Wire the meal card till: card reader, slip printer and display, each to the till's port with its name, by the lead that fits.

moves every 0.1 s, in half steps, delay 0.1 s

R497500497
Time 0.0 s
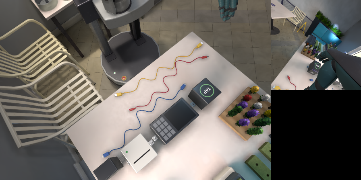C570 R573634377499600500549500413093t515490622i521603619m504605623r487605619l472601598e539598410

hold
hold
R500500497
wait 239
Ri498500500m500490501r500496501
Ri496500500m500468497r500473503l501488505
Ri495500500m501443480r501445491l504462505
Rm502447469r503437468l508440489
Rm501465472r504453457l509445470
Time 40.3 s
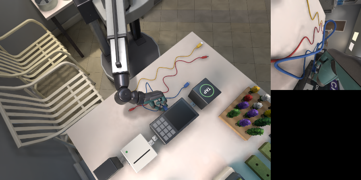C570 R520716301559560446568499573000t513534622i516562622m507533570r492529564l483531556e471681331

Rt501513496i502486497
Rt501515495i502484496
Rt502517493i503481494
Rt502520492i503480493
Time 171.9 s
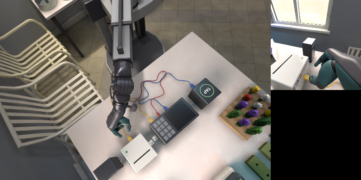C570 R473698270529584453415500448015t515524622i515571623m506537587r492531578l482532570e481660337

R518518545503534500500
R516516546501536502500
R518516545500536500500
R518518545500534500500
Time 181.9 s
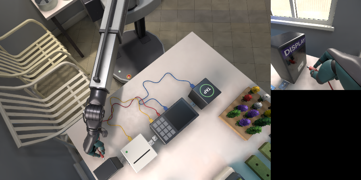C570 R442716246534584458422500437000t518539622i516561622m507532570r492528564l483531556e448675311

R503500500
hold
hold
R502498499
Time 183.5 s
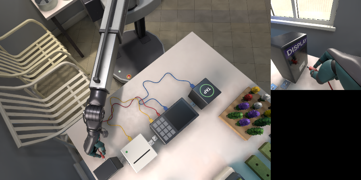C570 R443716245536584459425500434000t518539622i516561622m507532570r492528564l483531556e448675310

R513500487500494500500
R511500488
R511500488
R510500490t499510497
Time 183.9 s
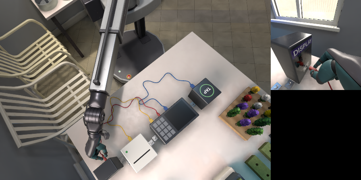C570 R446716242537584460427500432000t518539622i516561622m507532570r492528564l483531556e449675307

R505500493
Rt501512495i502488497
Rt502515494i502486496
Rt503517492i503484495
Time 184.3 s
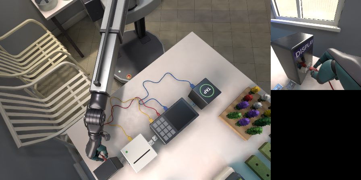C570 R446716241537584460427500432000t516539622i516561622m507532570r492528564l483531556e449675307

Rt503519491i503481494
Rt504521490i504479493
Ri504477492
R505502496t504524488i505473490
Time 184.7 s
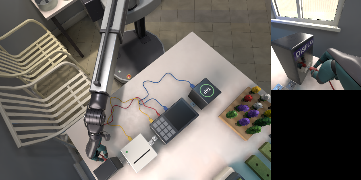C570 R446716241537584460427500432000t516540621i518561622m507532570r492528564l483531556e449675307

R507502497500504500500t504526486i503470487
R510502497500508500500
R510504497500508500500
R513504494500508500500
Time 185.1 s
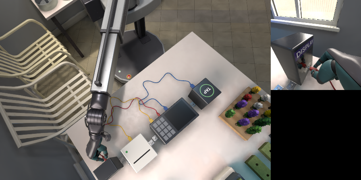C570 R446716241535584459424500435000t515540621i516561622m507532570r492528564l483531556e451675307

R515504490500506500500
R517504489500504500500
hold
hold
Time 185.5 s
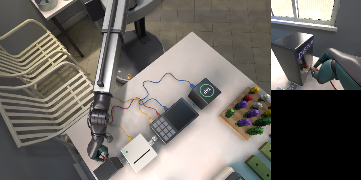C570 R447716241533584457421500438000t514541621i516561622m507532570r492528564l483531556e453675306

R512504493
Rt508525486i506469487
hold
hold
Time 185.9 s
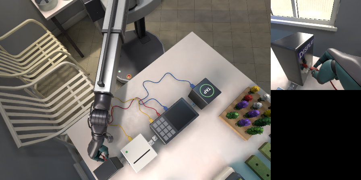C570 R447716241533584457421500438000t515541621i516562622m507532570r492528564l483531556e453675306

hold
R518502491499502498500
R522502490499506498500
R524502488500506500500t504526486i506469488
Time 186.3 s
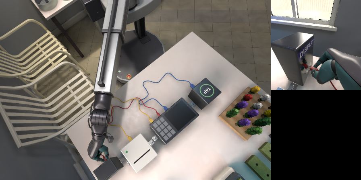C570 R448716241533584457420500440000t515542620i516562622m507532570r492528564l483531556e455675306

R521504488500506500500
R520504489
hold
hold
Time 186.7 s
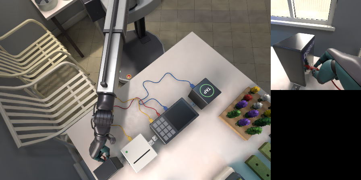C570 R449716240531584455418500443000t514543620i516563622m507532570r492528564l483531556e457675305

hold
hold
hold
R513506494500494500500
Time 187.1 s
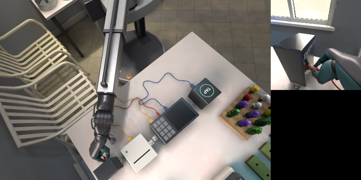C570 R449716240531584455418500443000t514543620i516563622m507532570r492528564l483531556e457675305

R509504495500490500500
R503504497500488500500
R499502498499488498500
R497502500499490498500
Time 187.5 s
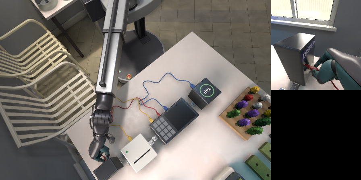C570 R448716240533584457421500438000t515542620i516563622m507532570r492528564l483531556e454675306

R498502501500492500500
Rt503527485i506470488
hold
R502500499502498499500
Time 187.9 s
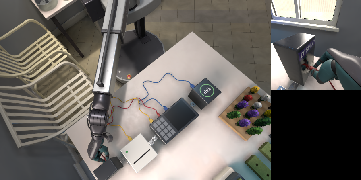C570 R448716240535584458424500435000t516541621i516562622m507532570r492528564l483531556e452675306

hold
R500502500t501524487i505473490
Rt499516493i503482495m500500499r499500498
Rt498513494i502485496
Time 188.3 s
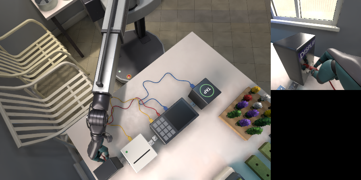C570 R448716240536584459424500434000t516541621i516562622m507532570r492528564l483531556e452675306

Rt499517492i503482495
Rt499519491i503481494r500501499
Rt499517492i503483495l500500501
Rt500506498i501494499r500500499l500500501
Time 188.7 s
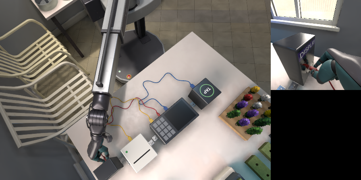C570 R448716240536584459424500434000t516541621i516562622m507532569r492528564l483531556e452675306

Rt500499500i500501500r500499500l501500500
Rl501500500
Rt500499500
Rt499499500i499501500
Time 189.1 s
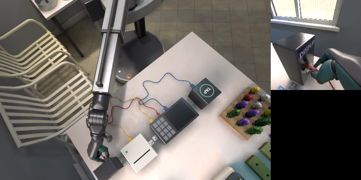C570 R447716240536584459424500434000t517539621i516564622m507532569r492528564l483531556e451675306

Rt499497500i499502500
Rt498491500i499506501m500500503r500500503l500500502
Rt498489500i499507500m500502510r499501506l500500505
Rt499492500i500504500m500501508r499501506l499501510
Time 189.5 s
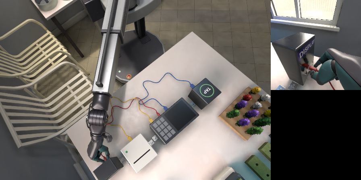C570 R447716240536584459424500434001t516534622i515567623m507532571r492528566l483531557e451675306

Ri501500500m499503511r499503507l500500507
Ri500498500r500502506
Rm500502507r500502505l500500505
Rm500501504
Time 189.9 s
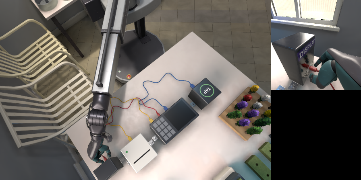C570 R447716240536584459424500434009t515528621i515568623m506535583r492530574l482531565e451675306

R499500498m500501503r500501503l500502505
R497500497l500501502
R497498497l500501502
R497490500l500501501
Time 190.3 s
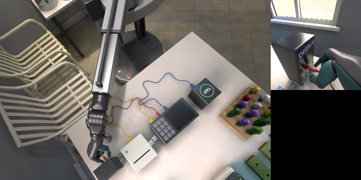C570 R447716240536584459424500434009t515528621i515568623m506536586r492531578l482532569e451675306

R495480504
R495472507
R493466508
R493470508
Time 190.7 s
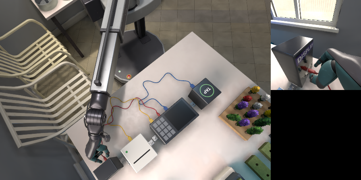C570 R446711241536584459424500434009t515528621i515568623m506536586r492531578l482532570e450670307

R497480505
R500490503
hold
hold
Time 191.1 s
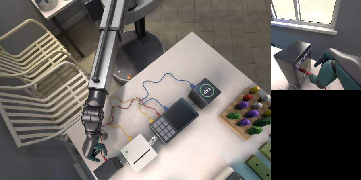C570 R445708242536584459424500434009t515528621i515568623m506536586r492531578l482532570e449668308

hold
R492486509t500497500i500502500
R482472522t500494500i500506500
R475462533t500491500i500509500
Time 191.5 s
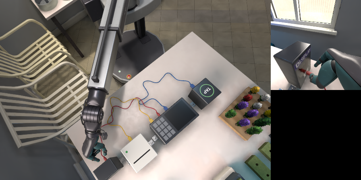C570 R443705244536584459424500435011t515526622i515569623m506536586r492531578l482532570e447665310

R470456539t500489501i500511500
R468450543t500488501i500511500
R467450545t500488500i500511499
R467450542t500489500i500510499
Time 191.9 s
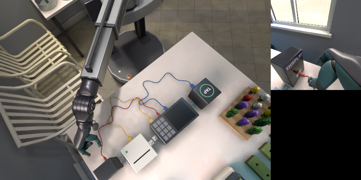C570 R437695253536584459424500435030t515514622i515581623m506536586r492532578l482532570e441656319

R469454538
R477462532
R483474524
R492486512
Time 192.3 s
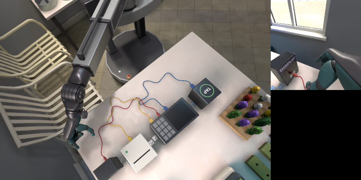C570 R430686261536584459424500434043t515505622i515589622m506536586r492532578l482532570e437649326

R498496501
hold
hold
hold
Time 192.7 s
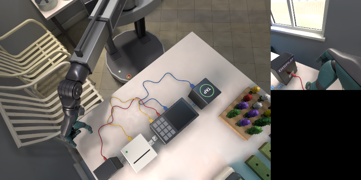C570 R429685262536584459424500434043t515505622i515589622m506536586r492532578l482532570e436648327

hold
hold
hold
hold
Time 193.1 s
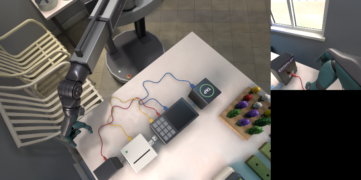C570 R429685262536584459424500434043t515505622i515589622m506536586r492531578l482532570e436648327

hold
hold
hold
hold
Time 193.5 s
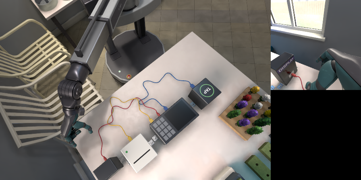C570 R429685262536584459424500434043t515505622i515589622m506536586r492532578l482532570e436648327

hold
hold
hold
hold
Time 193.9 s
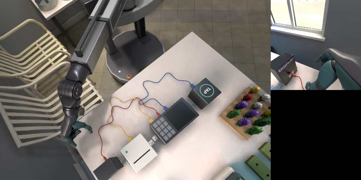C570 R429685262536584459424500434043t515505622i515589622m506536586r492532578l482532570e436648327

hold
hold
hold
hold
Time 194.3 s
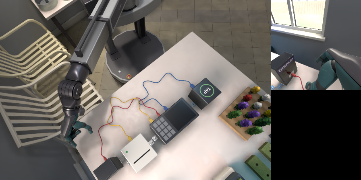C570 R429685262536584459424500434043t515505622i515589622m506536586r492532578l482532570e436648327

hold
hold
hold
hold
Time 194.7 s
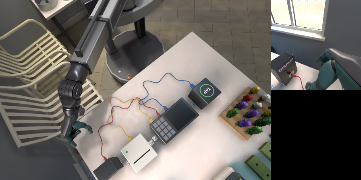C570 R429685262536584459424500434043t515505622i515589622m506536586r492532578l482532570e436648327

hold
hold
hold
hold
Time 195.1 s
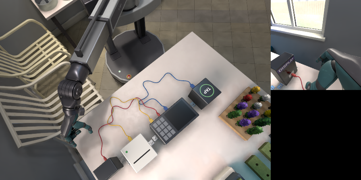C570 R429685262536584459424500434043t515505622i515589622m506536586r492532578l482532570e436648327

hold
hold
hold
hold
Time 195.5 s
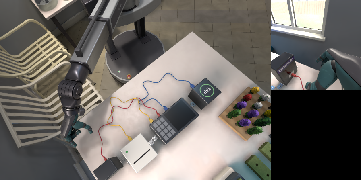C570 R429685262536584459424500434043t515505622i515589622m506536586r492532578l482532570e436648327

hold
hold
hold
hold
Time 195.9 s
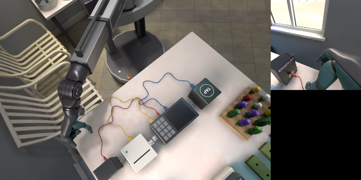C570 R429685262536584459424500434043t515505622i515589622m506536586r492532578l482532570e436648327

hold
hold
hold
hold
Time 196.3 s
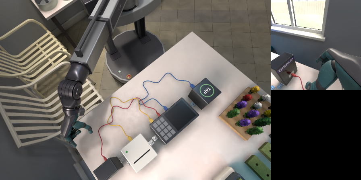C570 R429685262536584459424500434043t515505622i515589622m506536586r492532578l482532570e436648327

hold
hold
hold
hold
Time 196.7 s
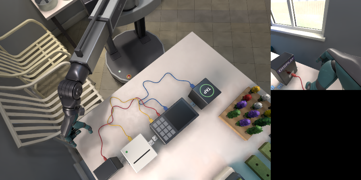C570 R429685262536584459424500434043t515505622i515589622m506536586r492531578l482532570e436648327

hold
hold
hold
hold
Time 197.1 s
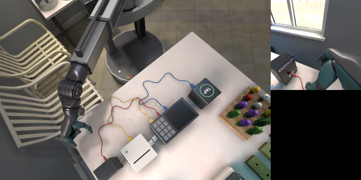C570 R429685262536584459424500434043t515505622i515589622m506536586r492532578l482532570e436648327

hold
hold
hold
hold
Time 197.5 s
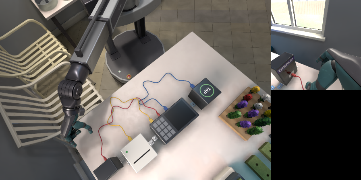C570 R429685262536584459424500434043t515505622i515589622m506536586r492532578l482532570e436648327

hold
hold
hold
hold
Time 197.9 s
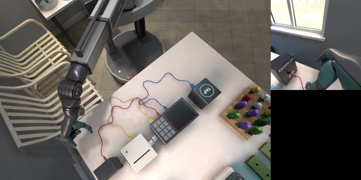C570 R429685262536584459424500434043t515505622i515589622m506536586r492532578l482532570e436648327

hold
hold
hold
hold
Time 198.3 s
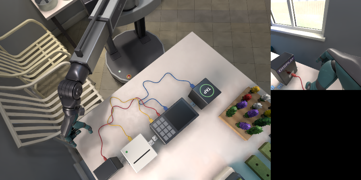C570 R429685262536584459424500434043t515505622i515589622m506536586r492532578l482532570e436648327

hold
hold
hold
hold
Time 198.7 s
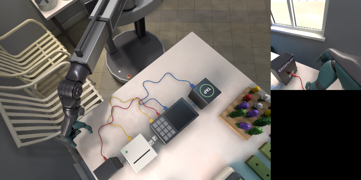C570 R429685262536584459424500434043t515505622i515589622m506536586r492532578l482532570e436648327

hold
hold
hold
hold
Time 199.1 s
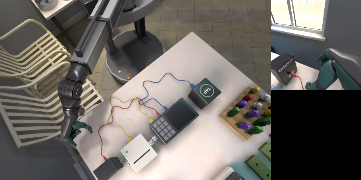C570 R429685262536584459424500434043t515505622i515589622m506536586r492532578l482532570e436648327

done
